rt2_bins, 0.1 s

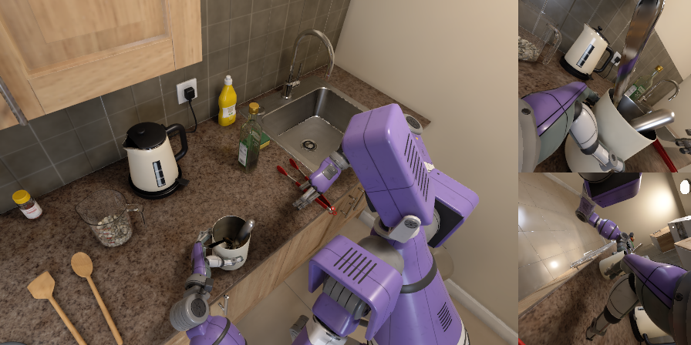R 357 0 114, 37 23 -90, -26 96 14, 96, tips 15 -12 123, 24 106 124, 7 106 125, -10 40 66. L 400 289 80, 0 -96 -29, -100 0 0, 96, tips 15 18 118, 21 -97 127, 4 -99 126, -13 -97 121. Camera 76 569 894, 43 -50 -76, -67 -74 10

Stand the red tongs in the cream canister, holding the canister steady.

0 128 116 124 124 138 120 0 128 128 128 128 128 128 128 128 128 128 128 128 128 128 128 128 128 128 0 128 128 128 128 128 128 128 128 128 128 128 128
